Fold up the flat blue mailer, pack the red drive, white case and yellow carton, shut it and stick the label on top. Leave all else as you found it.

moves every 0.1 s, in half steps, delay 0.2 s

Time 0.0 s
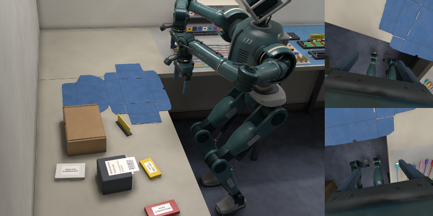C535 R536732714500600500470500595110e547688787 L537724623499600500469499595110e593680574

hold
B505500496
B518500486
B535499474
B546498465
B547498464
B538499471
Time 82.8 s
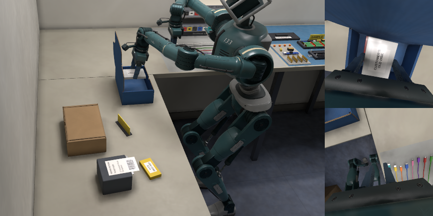C535 R532731728500600500481500598026e550686800 L482741674479598494478501598077e539684617

L492508504
hold
hold
hold
hold
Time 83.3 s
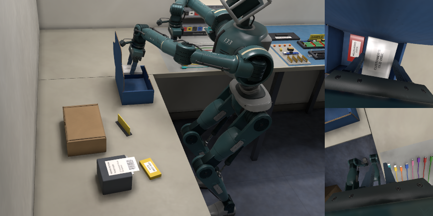C535 R532731728500600500481500598026e550686800 L478743685478597495478500598077e538687630

hold
L501536498
L501572498
L503594500
L503590500
L503568500e500532503
L500538500500500500511e502516504
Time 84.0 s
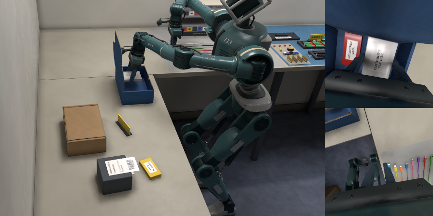C535 R532731728500600500481500598026e550686800 L478756684478597495478500598077e538694630

L500514500e500506503
L500504500
hold
L502494501
L506462502
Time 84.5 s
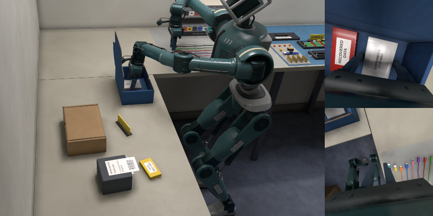C535 R532731728500600500481500598026e550686800 L478766684478597495478500598088e538699631

L509424501
L513396495
L518388481e504432463
L522410444500512497500e505438433
L525446405497524493500
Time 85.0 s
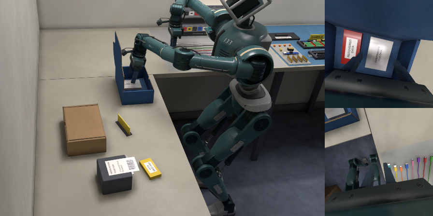C535 R532731728500600500481500598026e550686800 L480752684478597495478500598088e538691628

L523480380494532491500
L522496371494536491488
L522504371495538489500e534502389
L522504371495538489500e539502398
L523504370494540491500e549500402
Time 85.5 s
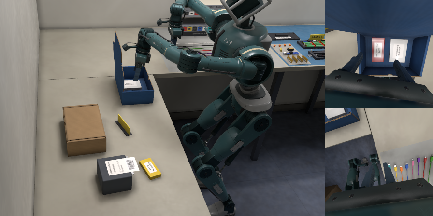C535 R532731728500600500481500598026e550687800 L486738659481598496500504600082e542683602

L523504372494538491500
L521502373497538490500
L522502371497538490500
L521504373496538492500
L522502371497540493500e557506442
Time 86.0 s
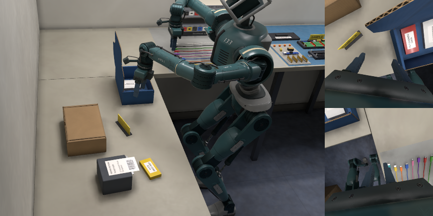C535 R532731728500600500481500598026e550686800 L492739625488599498536507593076e555684576

L521502373499540492500e556502451
L522502371499540492500e550504459
L522502371499540492500e546508466
L522502371500540493500e542510471
L522502371500540493500e535506478
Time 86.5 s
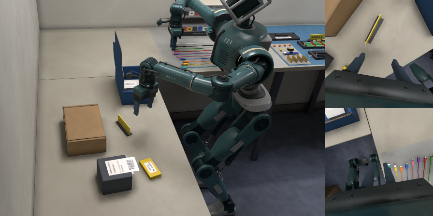C535 R532731728500600500481500598026e550686800 L498740590494600499567505574076e570686561

L522502371499538494500
L519502374500526497500
L522504371500514497500
L520520377
L518534391498502499500
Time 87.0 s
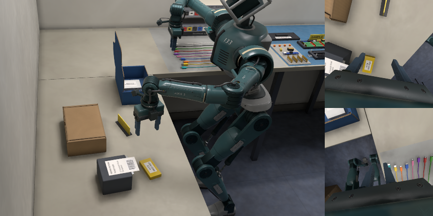C535 R532731728500600500481500598026e550686800 L503740555499600500587500549076e579688556

L510534434
L503522475e499504502
L498510499e500498500
Le500498500
hold
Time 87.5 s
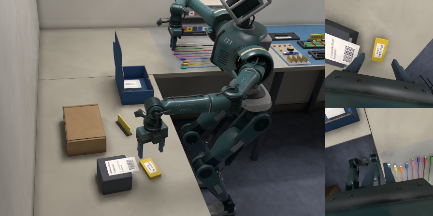C535 R532731728500600500481500598026e550686800 L507747533501600500589499546076e579692555

hold
hold
hold
L497500500
hold
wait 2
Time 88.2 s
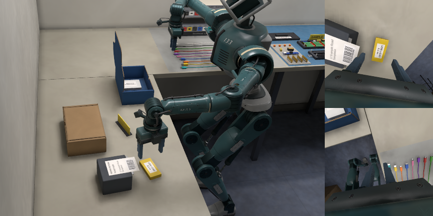C535 R532731728500600500481500598026e550686800 L507747533500600500589500546076e578691555

L502532501500500500488
L503564502
L504580501
L504578501
L503558500
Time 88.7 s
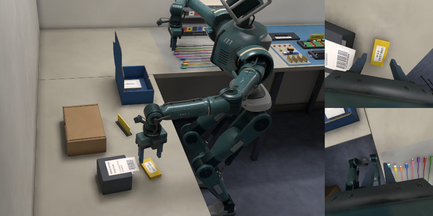C535 R532731728500600500481500598026e550686800 L507756534500600500589500546064e579694555

L502538501500500503481
L500518500
L500504500500500500500
L500500500
L500494500
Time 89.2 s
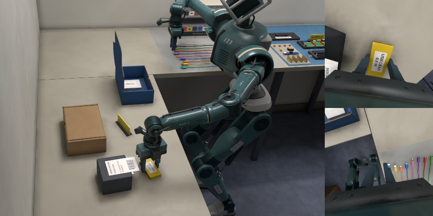C535 R532731728500600500481500598026e550686800 L508767533499600500589500547049e579700555

L500472500e504480498
L500442500
L499406504
L500386517500496500500
L498402555500482500500
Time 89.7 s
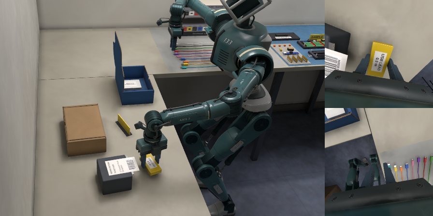C535 R532731728500600500481500598026e550686800 L508759534500600500589500546048e579696555

L495434594500468500500e508472496
L492468619501458498500e504478501
L493490629501454498500
L493502636501454498500
L492502634500454500500
